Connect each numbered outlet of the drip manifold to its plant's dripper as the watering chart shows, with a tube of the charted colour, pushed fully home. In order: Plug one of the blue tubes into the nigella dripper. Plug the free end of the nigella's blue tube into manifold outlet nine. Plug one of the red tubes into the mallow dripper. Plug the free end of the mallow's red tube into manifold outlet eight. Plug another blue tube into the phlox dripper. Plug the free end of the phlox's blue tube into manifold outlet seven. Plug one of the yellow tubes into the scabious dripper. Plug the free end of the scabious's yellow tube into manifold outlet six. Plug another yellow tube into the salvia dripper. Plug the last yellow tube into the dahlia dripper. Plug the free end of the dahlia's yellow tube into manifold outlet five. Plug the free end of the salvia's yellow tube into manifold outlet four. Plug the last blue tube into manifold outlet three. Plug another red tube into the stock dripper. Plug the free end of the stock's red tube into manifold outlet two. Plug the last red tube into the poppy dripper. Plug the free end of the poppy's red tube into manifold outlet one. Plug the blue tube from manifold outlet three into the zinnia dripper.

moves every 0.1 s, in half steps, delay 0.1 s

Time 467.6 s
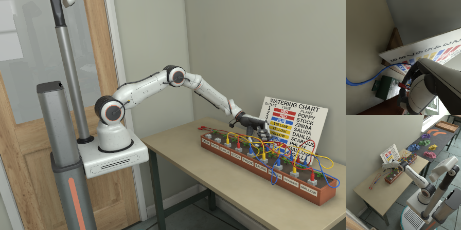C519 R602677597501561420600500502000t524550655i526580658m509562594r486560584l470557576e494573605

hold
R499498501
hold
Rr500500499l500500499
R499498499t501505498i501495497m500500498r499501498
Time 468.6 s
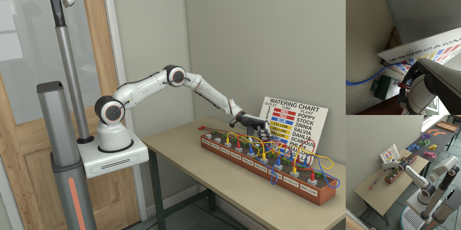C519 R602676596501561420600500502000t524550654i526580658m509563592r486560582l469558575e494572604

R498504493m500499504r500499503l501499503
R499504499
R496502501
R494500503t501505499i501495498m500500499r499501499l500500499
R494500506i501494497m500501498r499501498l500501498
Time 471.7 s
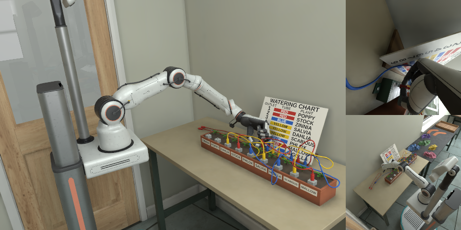C519 R602677598501560420600500502000t522552654i526579657m509564589r485561580l469559572e494575605

R493504504t506527485i506473482
R492506506
R493508504
R493510504
R493512502
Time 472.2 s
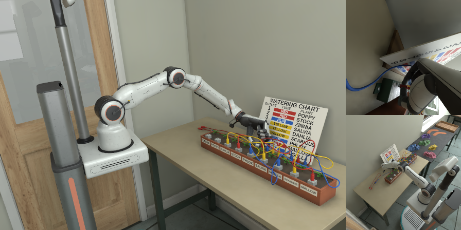C519 R602677598502560420600500502000t522552654i526579657m509564588r485561580l469559572e494575605

R494512503
R493512504
R493512504
R492512503
hold
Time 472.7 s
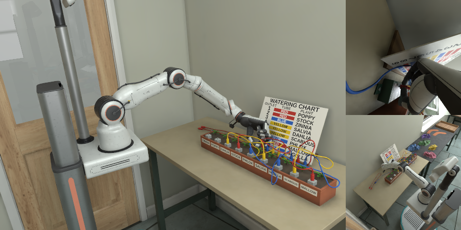C519 R602678599502561420600500502000t521553654i526579657m509564588r485561580l469559572e494575606

hold
R490508502
R489508503
R489510503
R489512503
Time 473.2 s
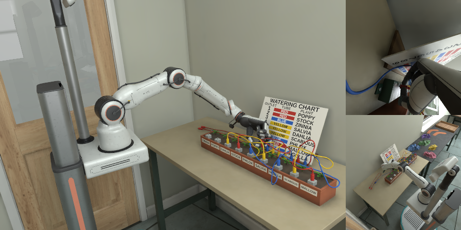C519 R602678599502561420600499502000t521553654i526579658m509564588r485561580l469559572e494575606

R487514502
hold
R489516503
hold
R489518503
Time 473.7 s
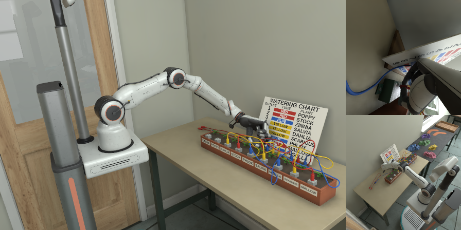C519 R602678599502560420600499502000t521553654i526580658m509564588r485561580l469559572e494575606

hold
hold
R489516500
hold
hold
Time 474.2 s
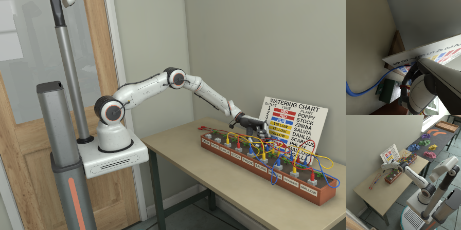C519 R602679599502560420600499502000t521553654i526580658m509564588r485561580l469559572e494576606

R487518502500496503500
R484518502500494503500
R484520502501492501500
R483522500501492501500
R483524500
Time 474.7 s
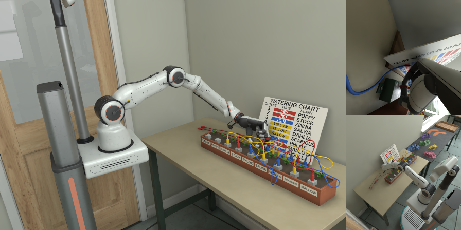C519 R602679599506561421600498506000t521554654i526580658m509564588r485561580l469559572e493573606

R486518500500498503500
R486520500t507526485i507471481
R486522503
hold
R486524500
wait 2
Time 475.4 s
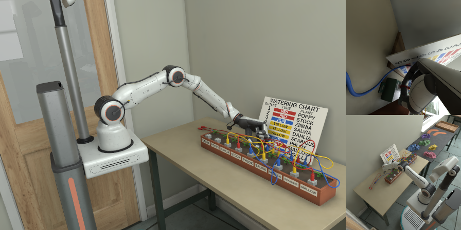C519 R602680599507561421600498507000t521554654i526580658m509564588r485561580l469559572e493573606

R483526500
hold
R483528500
R484526502
R489520500
R493512499
R496508499
R496504499
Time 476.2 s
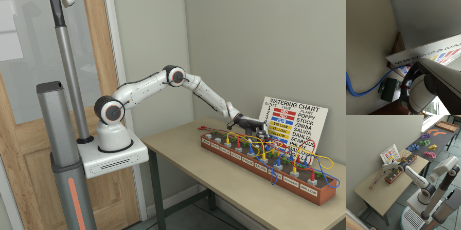C519 R602680599507561421600499507000t521554654i526580658m509564588r485561580l469559572e493573605

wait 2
R496502499m500500501
R497502500t506520489i505478486m500499504r500499502l501499502
Rt504505496i502494494m500497510r500499505l501498505
Rt503495500i500505498m500499509r501496510l502496508
Rt502494500i499507499m500500507r500498511l501497509
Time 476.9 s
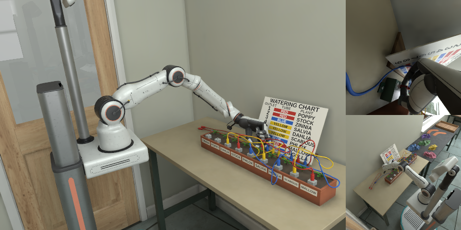C519 R602680599507561421600499508000t522553654i526580658m509562593r485560582l469558575e493573605

Rt501493501i499507500m500500505r500499507
Rt500497501m499500506r500500503
R499496499t500497501i499504500m499501508r500500502l500500502
R499482507t500492500i498509500m499501508
R500466517t500493500i499509500m500501508
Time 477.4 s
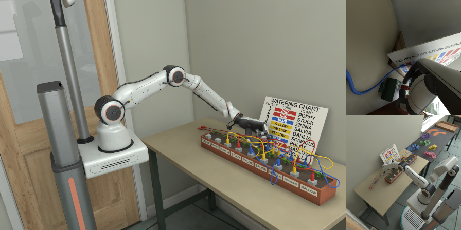C519 R601680599506561421600500508007t524546655i525588656m509562603r486557593l469555584e493572605

R499458524t500496500i499508500
R495456528m500500499
R481440540508492497500t500501500i499503500
R466426553520484494500i500501500m500499497
R453416560528478491500m500499497
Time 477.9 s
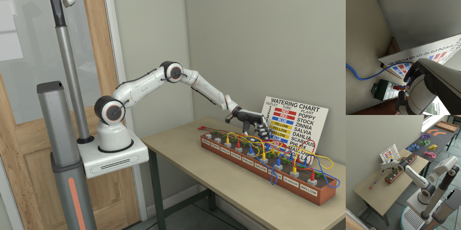C519 R600670606508563422600499510018t524540655i524596656m509562609r486557594l469555585e490565606

R449426559532474492500i500496500
R446436562537470491500i500496500
R443452565539470494500
R443468565540470497500i500498500
R447482563538472498500
